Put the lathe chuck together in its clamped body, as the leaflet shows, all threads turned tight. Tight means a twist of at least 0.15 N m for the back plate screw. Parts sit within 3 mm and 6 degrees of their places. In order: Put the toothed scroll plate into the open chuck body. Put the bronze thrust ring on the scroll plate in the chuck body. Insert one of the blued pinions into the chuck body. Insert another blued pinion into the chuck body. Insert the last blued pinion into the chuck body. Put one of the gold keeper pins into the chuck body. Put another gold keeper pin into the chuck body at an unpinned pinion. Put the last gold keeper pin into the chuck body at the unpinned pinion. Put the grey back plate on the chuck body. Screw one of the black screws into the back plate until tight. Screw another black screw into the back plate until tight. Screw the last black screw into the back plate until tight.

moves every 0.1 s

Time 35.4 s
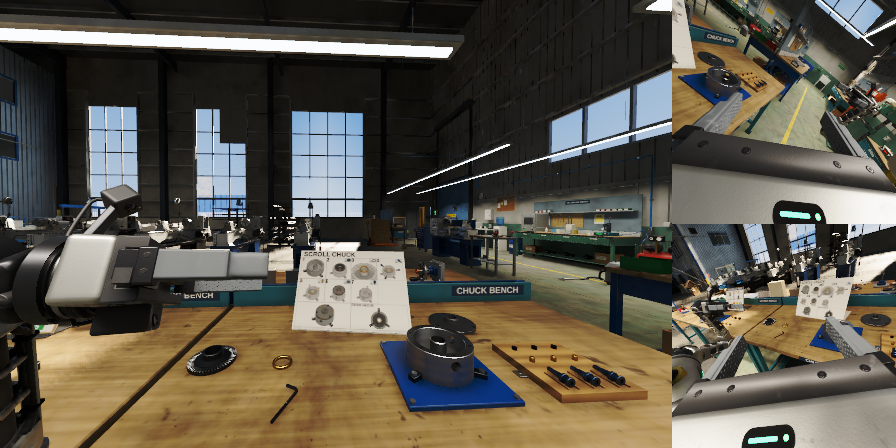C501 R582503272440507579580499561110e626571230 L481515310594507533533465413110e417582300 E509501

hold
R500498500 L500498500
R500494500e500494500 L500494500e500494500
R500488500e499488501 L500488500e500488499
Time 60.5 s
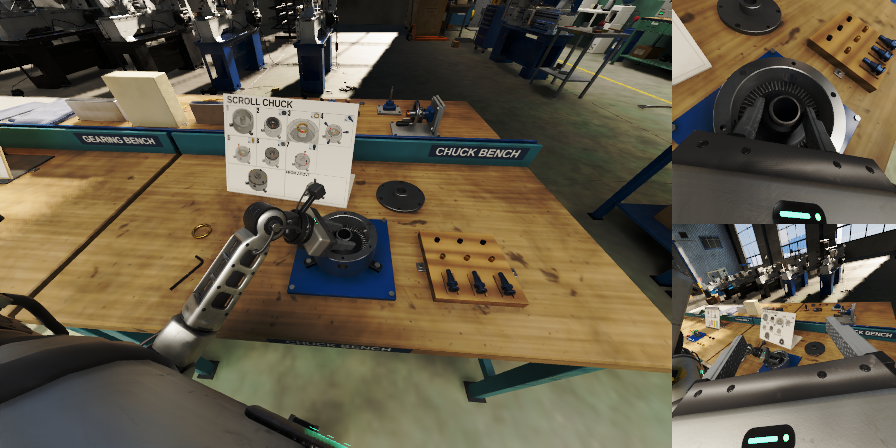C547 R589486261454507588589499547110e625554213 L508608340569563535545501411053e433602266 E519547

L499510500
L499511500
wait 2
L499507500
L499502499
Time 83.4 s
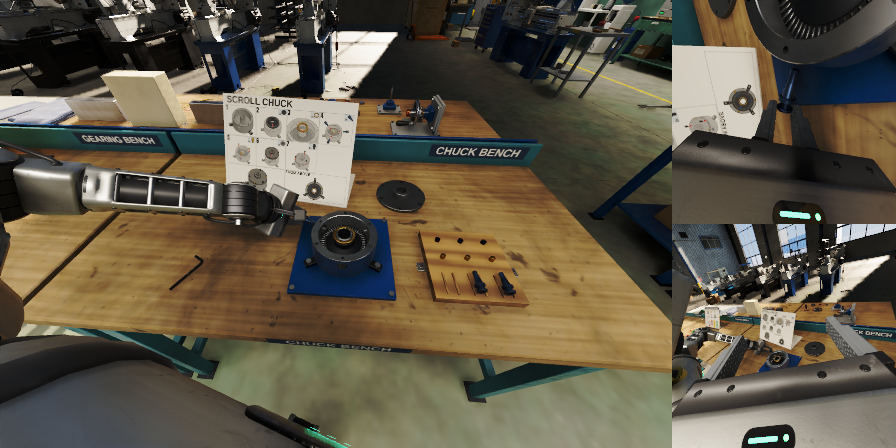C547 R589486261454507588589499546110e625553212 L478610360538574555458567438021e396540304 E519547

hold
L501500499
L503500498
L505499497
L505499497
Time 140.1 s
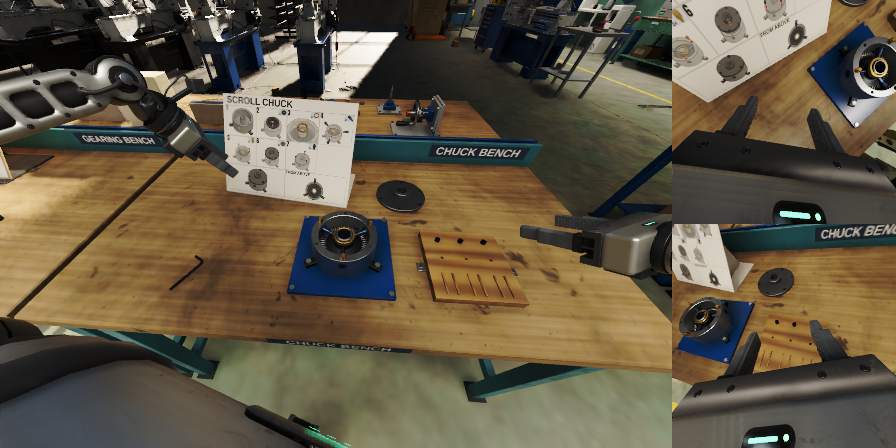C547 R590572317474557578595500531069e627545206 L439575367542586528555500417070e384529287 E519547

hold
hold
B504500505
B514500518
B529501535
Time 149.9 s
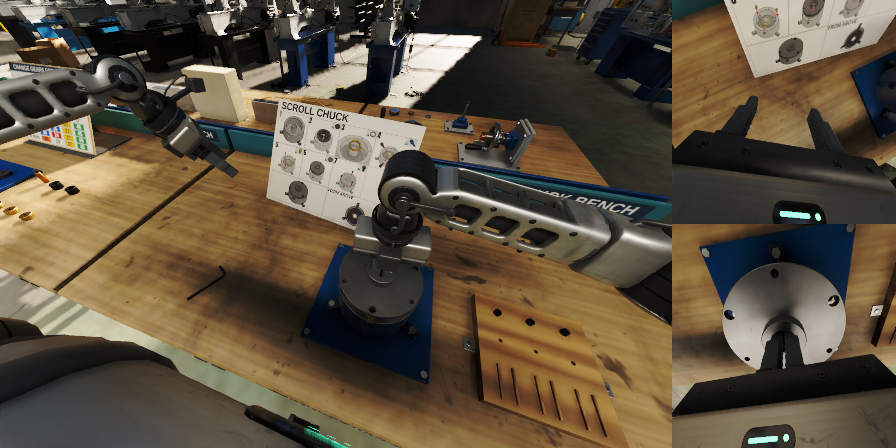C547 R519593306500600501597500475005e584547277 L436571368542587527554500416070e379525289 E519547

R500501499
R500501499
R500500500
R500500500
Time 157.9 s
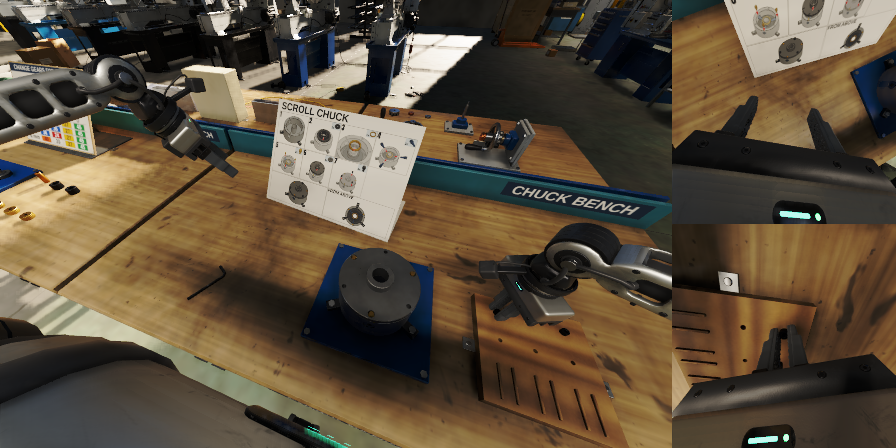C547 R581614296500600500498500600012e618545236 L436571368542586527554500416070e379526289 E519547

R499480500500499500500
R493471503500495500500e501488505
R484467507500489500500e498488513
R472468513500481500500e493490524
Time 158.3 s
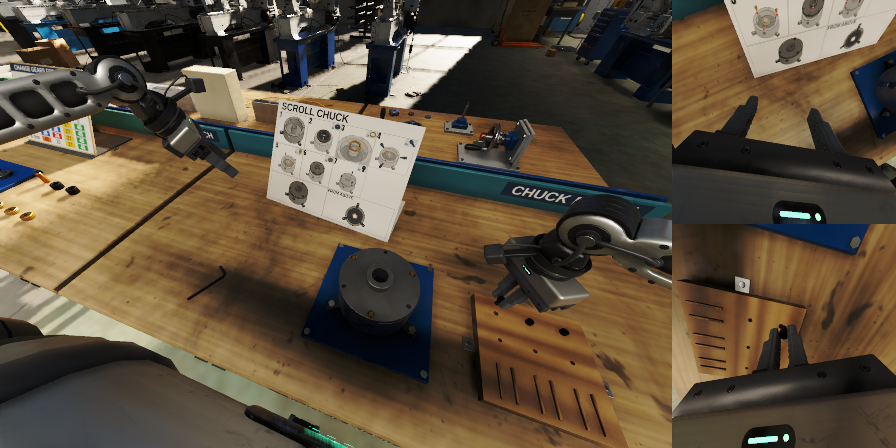C547 R577602298500600500486500599012e619540238 L436571368542586527554500416070e379526289 E519547

R462473517500474500500e487493534
R457478520500470500500e481495540
R455482520500469500500e477495541
R455486520500468500500
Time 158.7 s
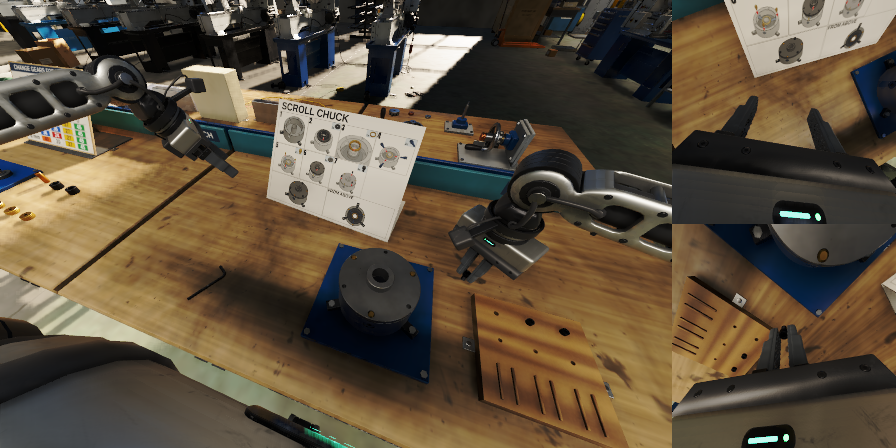C547 R558592307500600500443500582012e611538255 L436571368542587527554500416070e379526289 E519547

R455489520500468500500
R455490521500469500500
R455491521500469500500
R457493520500470501500
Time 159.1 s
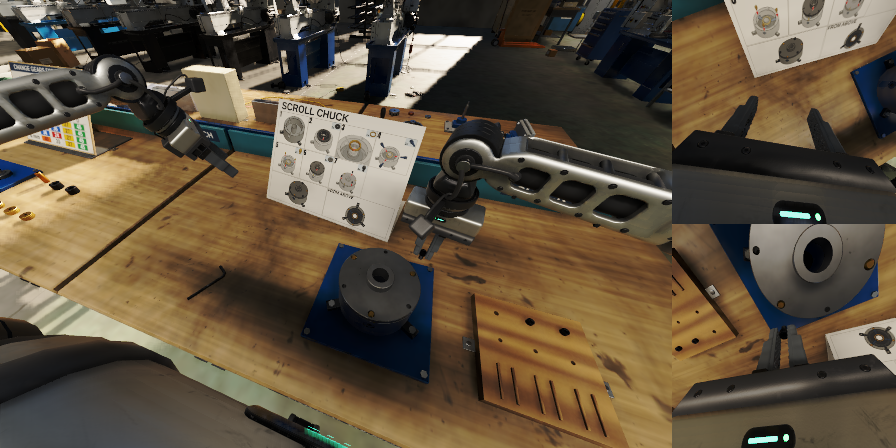C547 R538588317501600499412501547012e597536271 L436571368542586527554500416070e379526289 E519547

R461496518500472501500
R468500514501477500500
R476503511501483500500
R486507507500490500500
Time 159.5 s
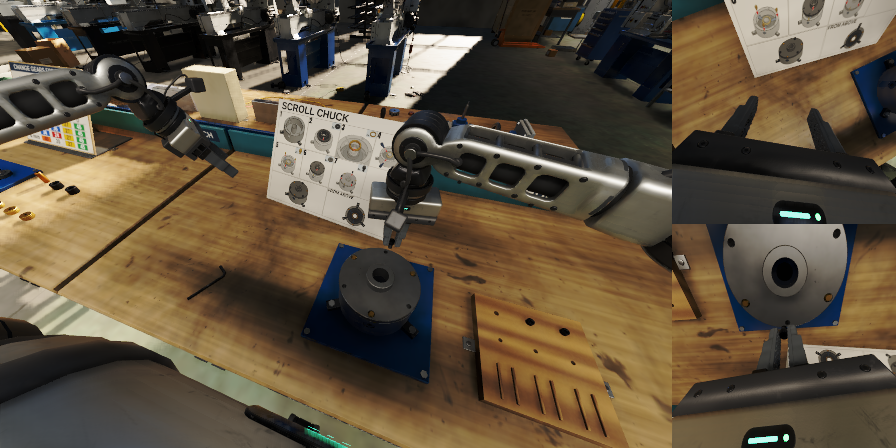C547 R525588323501600500401501517012e584535280 L436571368542586527554500416070e380526289 E519547

R495510503500496500500
R499507500
hold
hold
hold
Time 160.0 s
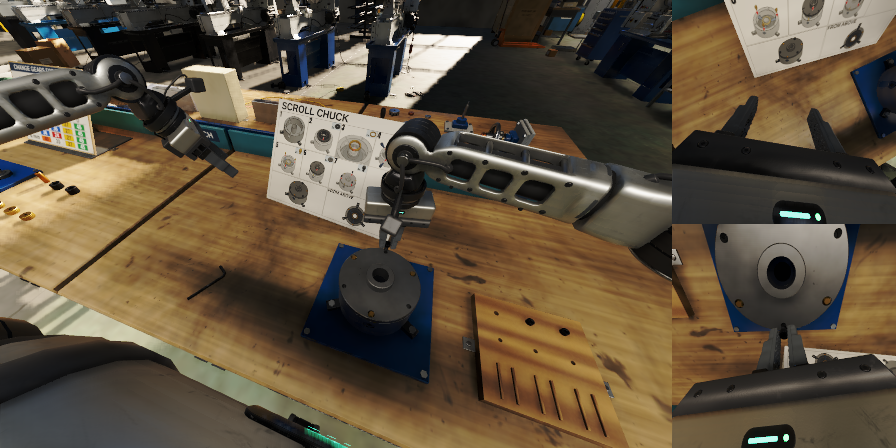C547 R525590323501600500401501515012e583536281 L436571368542586527554500416070e379526289 E519547

R501502500
R501504500500500501500
R501505500
R500505500
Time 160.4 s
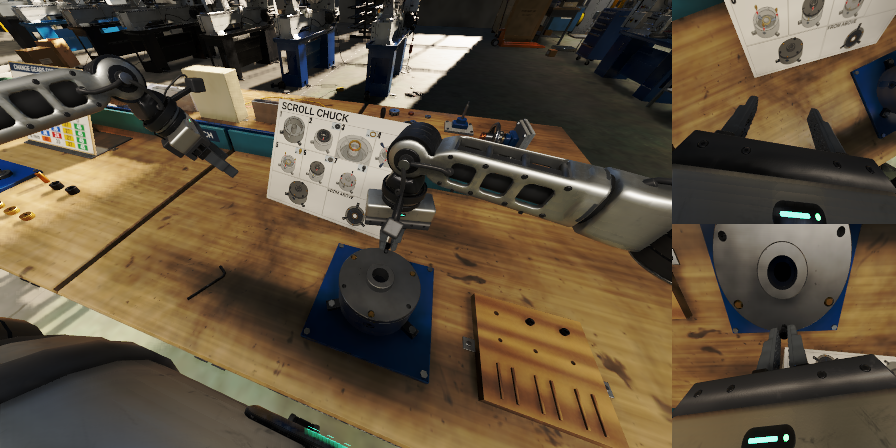C547 R525592323500600500401500515012e583537280 L436571368542586527554500416070e379526289 E519547

R500506500
R500506500
R500506500
R500505500
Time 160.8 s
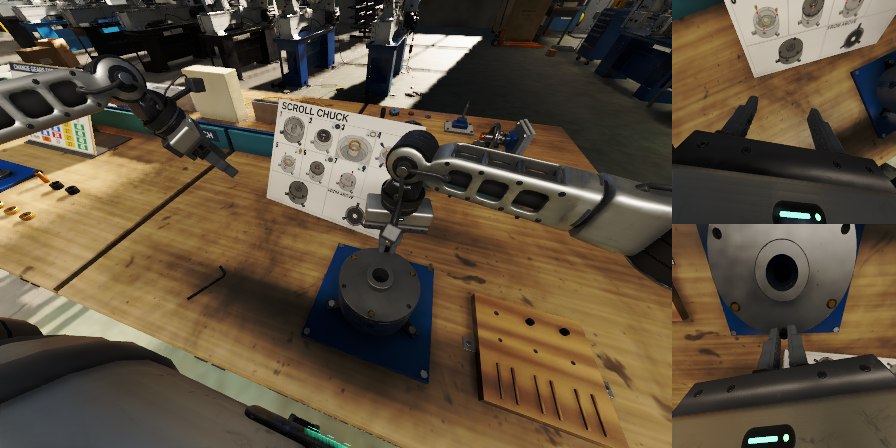C547 R525595323500600500401500515012e583538280 L436571368542586527554500416070e379526289 E519547

R500505500
R500504500
hold
hold
hold
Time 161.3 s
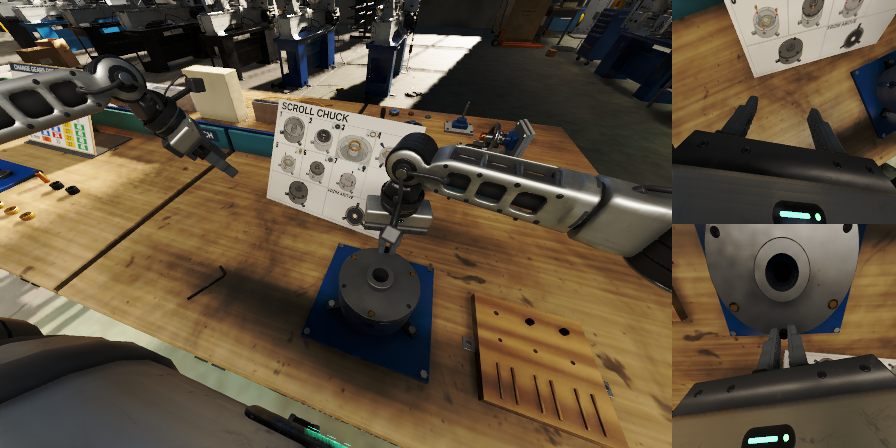C547 R525595323500600500401500515012e583539280 L436571368542586527554500416070e379526289 E519547

R500503500500502500500
R500503500500512500500
R500503500499524500500
R500503500499537500500
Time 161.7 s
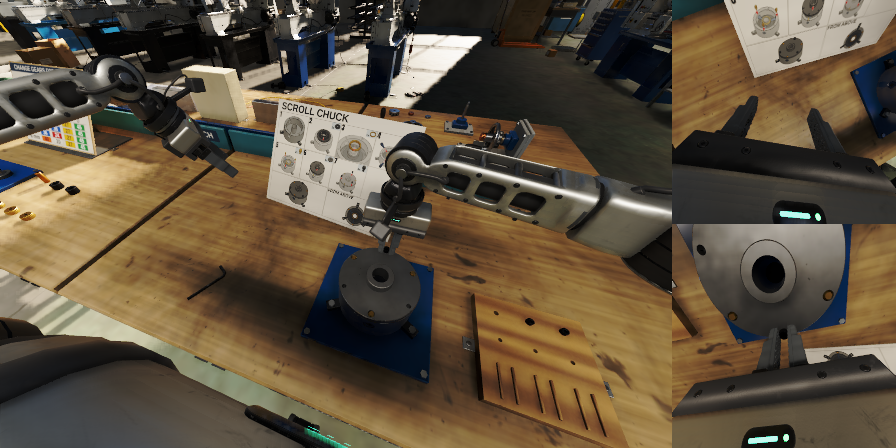C547 R525595323500600499408500540012e583539280 L436571368542586527554500416070e379526289 E519547

R500503500500548500500
R500503500500552500500
R500503500500552500500
R500503500499553500500
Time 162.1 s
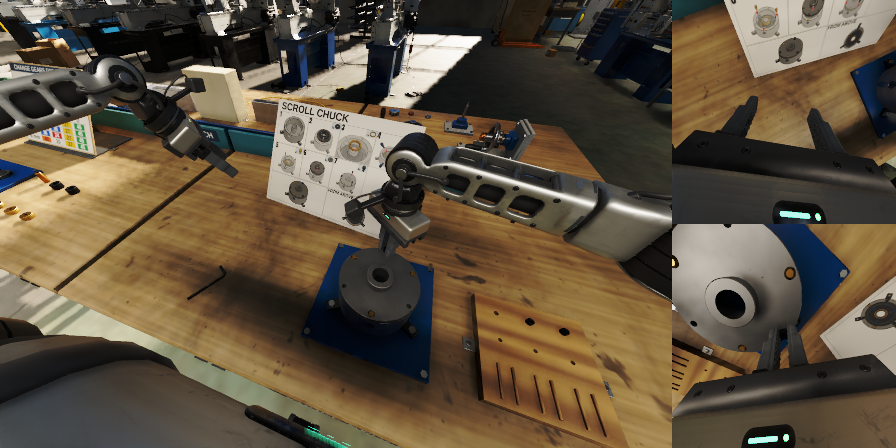C547 R525595323500600500462500592012e583541280 L436571368542586527554500416070e379526289 E519547

R500503500499553500500
R500503500500553500500
R500503500500552500500
R500503500499552500500
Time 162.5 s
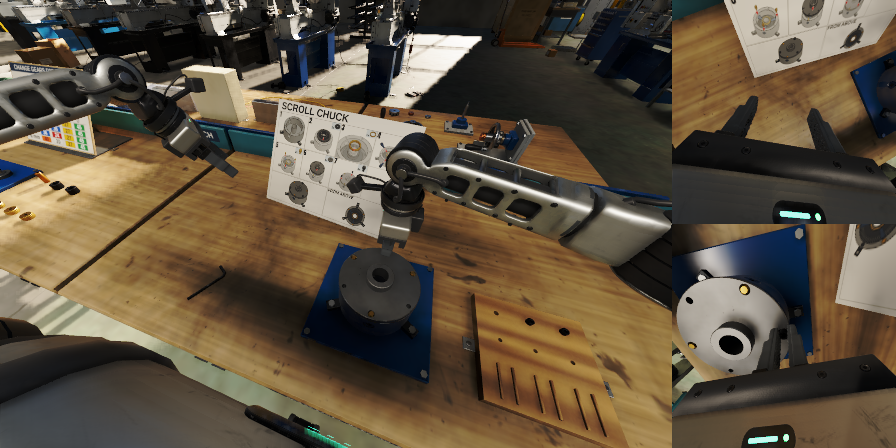C547 R525595323499600500539500592012e583543280 L436571368542586527554500416070e379526289 E519547

R500503499499553500500
R500503499499553500500
R500503499499553499500
R500503499499553499500e497511498
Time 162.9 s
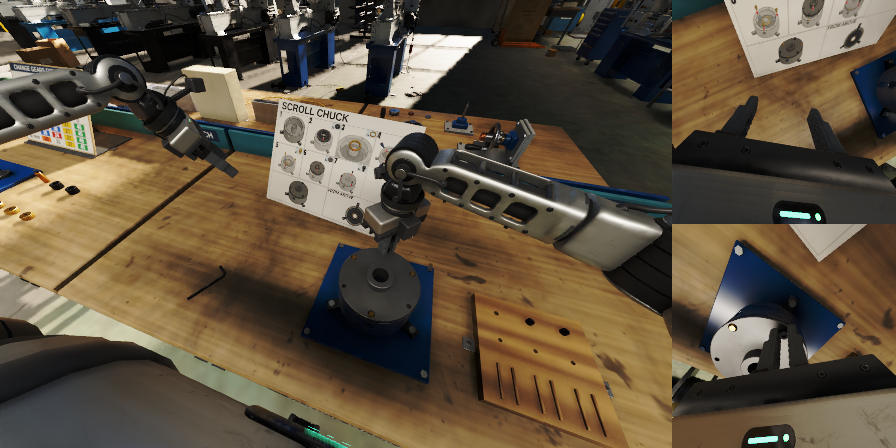C547 R525595323500600500593500537012e582545279 L436571368542586527554500416070e379526289 E519547

R500503499499552500500
R500503499499552500500
R500503499499553500500
R500503499499553500500
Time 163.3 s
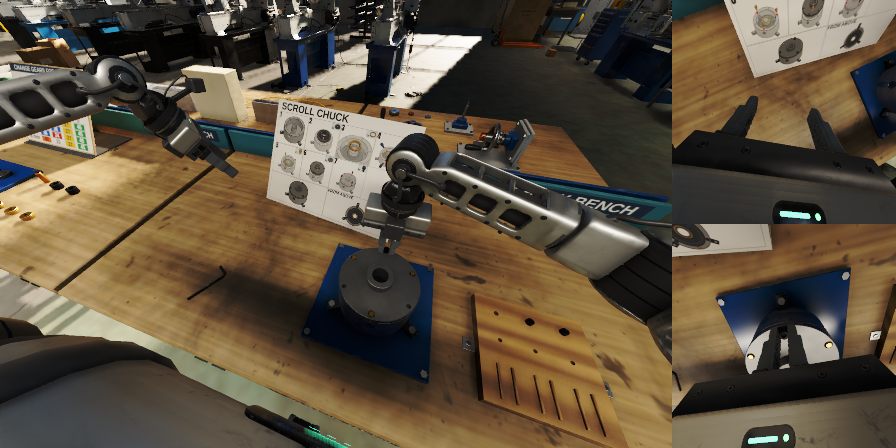C547 R525596323499600500592501460012e581549278 L436571368542586527554500416070e379526289 E519547

R500502499499552500500
R500502499499552500500
R500502499499553499500
R500502499499553499500e498503500
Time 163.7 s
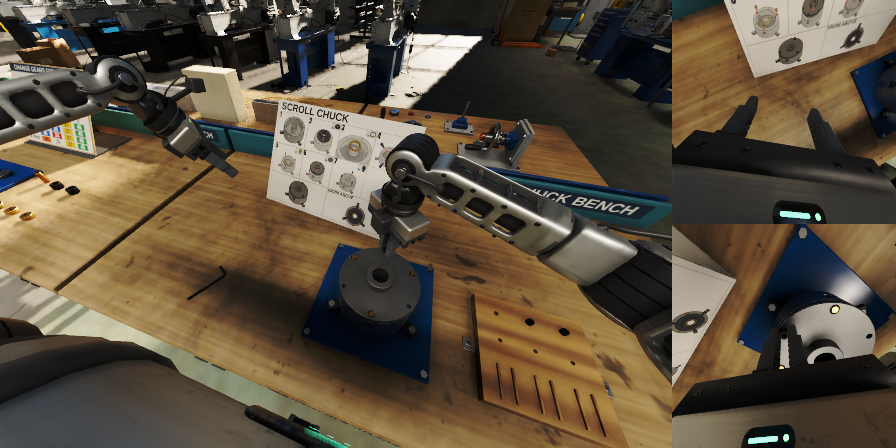C547 R525596323500600500536500407012e580553278 L436571368542586527554500416070e379526289 E519547

R500502499499551500500
R500502499499543500500
R500502499499532500500
R500502500500518500500
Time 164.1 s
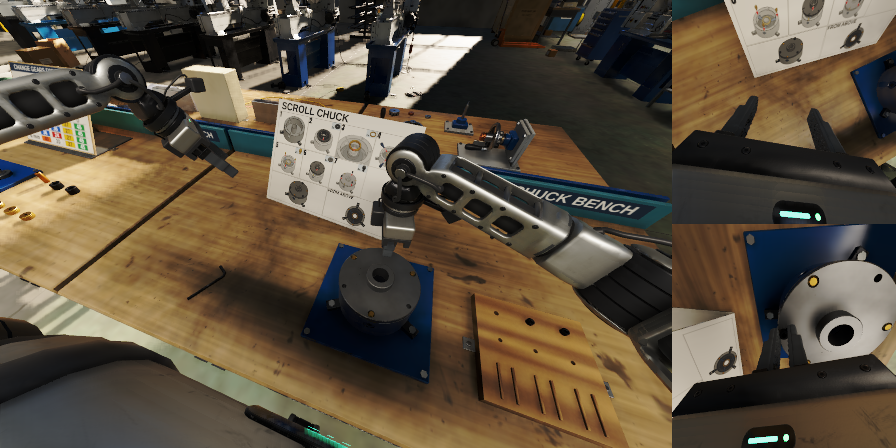C547 R525596323499600500480500402012e580554277 L436571368542586527554500416070e379526289 E519547

hold
hold
R500500500
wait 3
R500500500500500500510
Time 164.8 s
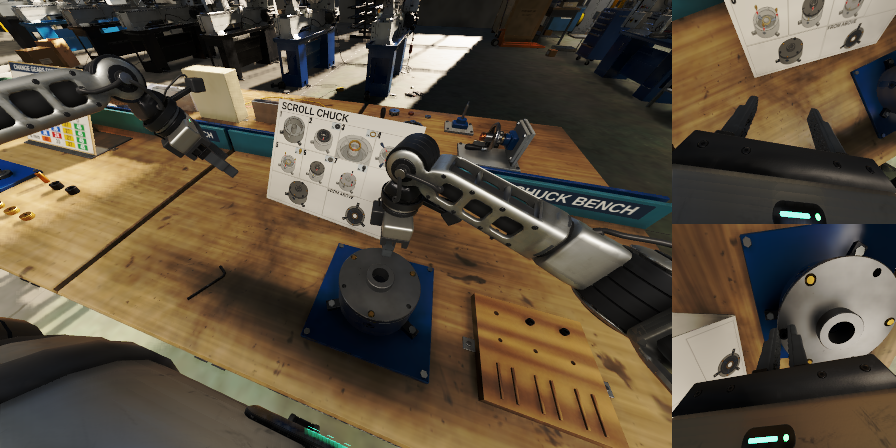C547 R525596323500600500478500402012e580554277 L436571368542586527554500416070e379526289 E519547

hold
hold
hold
R500500500500498500500
R500501500500481500500
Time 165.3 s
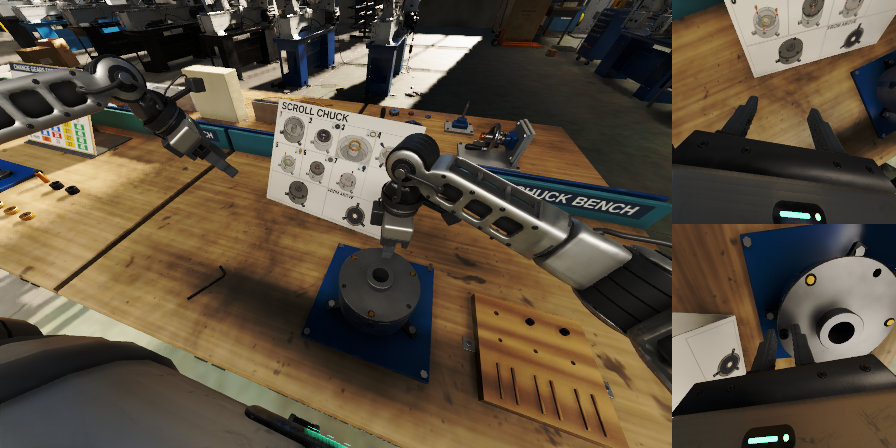C547 R525596323499600500479500402022e580554277 L436571368542586527554500416070e379526289 E519547

R500502500500460500500
R500501500500449500500
R500500499500446500500
R500500500500445500500
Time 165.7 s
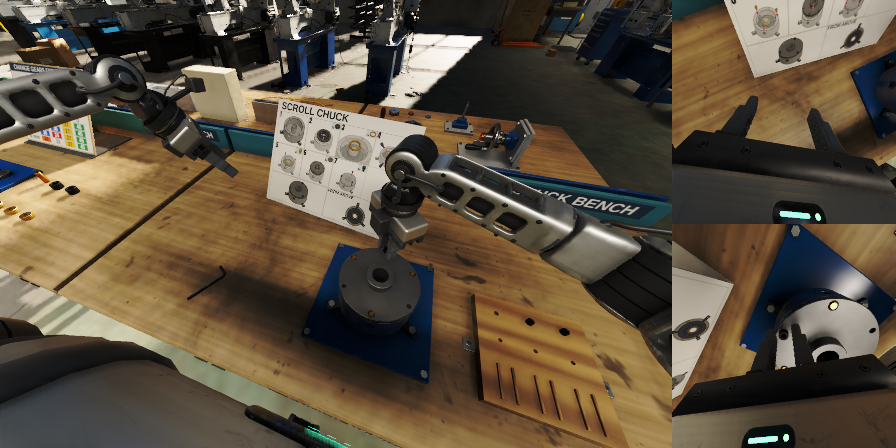C547 R525596323500600500547500412022e581551278 L436571368542586527554500416070e379526289 E519547

R500500500500445501500
R500500500500445501500
R500500500501445500500
R499500500501445500500
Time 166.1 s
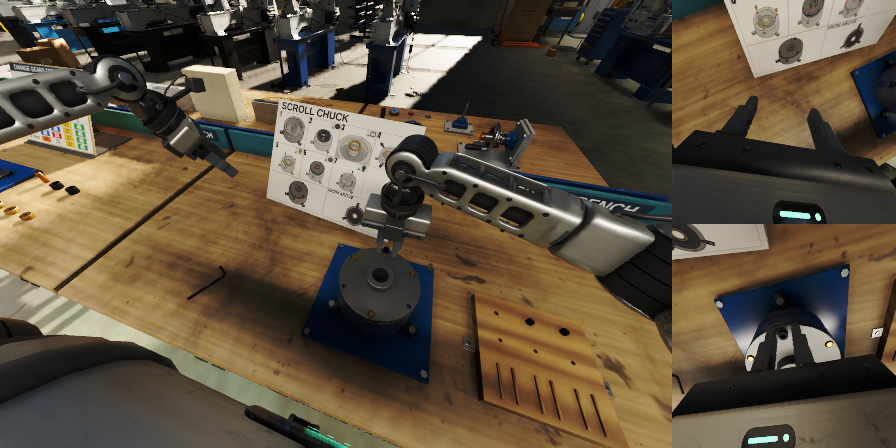C547 R525596323500600500597500476022e582547279 L436571368542586527554500416070e379526289 E519547

R499500500500445501500
R500500500500445500500
R500500500500446500500
R500500500500445500500
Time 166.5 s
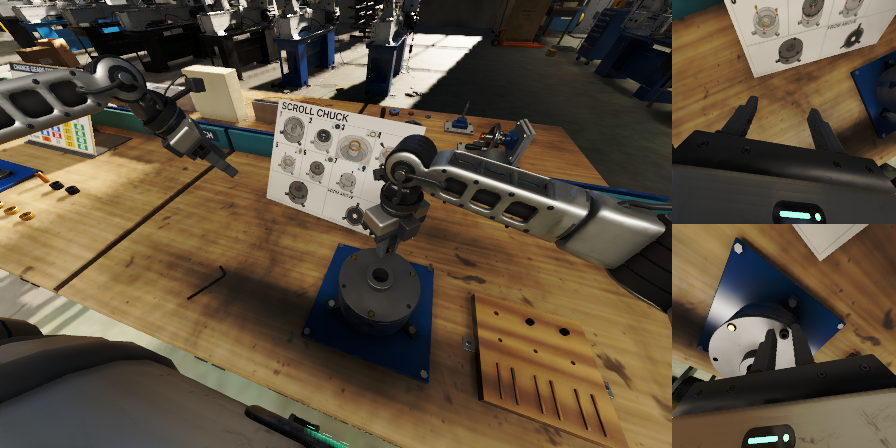C547 R525596323500600499583500556022e582544279 L436571368542586527554500416070e379526289 E519547

R500500500500445501500
R500500500500445501500
R500500500501445501500
R500500500501445500500
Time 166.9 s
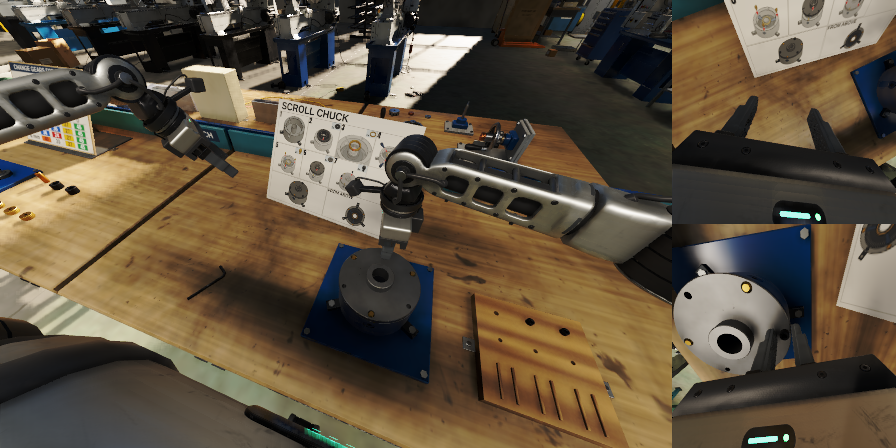C547 R525596323499600500514500599022e583541280 L436571368542586527554500416070e379526289 E519547

R500500500500446500500
R500500500500446500500
R500500500500445500500
R500500500500445500500
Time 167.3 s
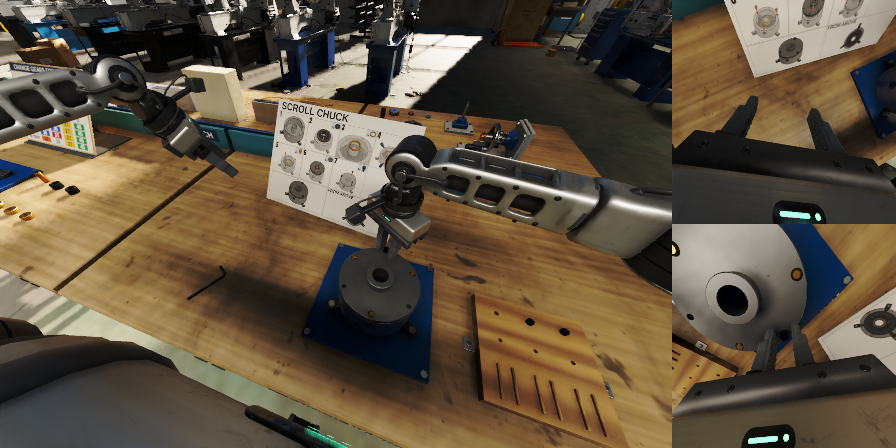C547 R525596323500600500436500577022e583539280 L436571368542586527554500416070e379526289 E519547

R500500500500445501500
R500500500500445501500
R501500500500445500500
R500500500501445500500
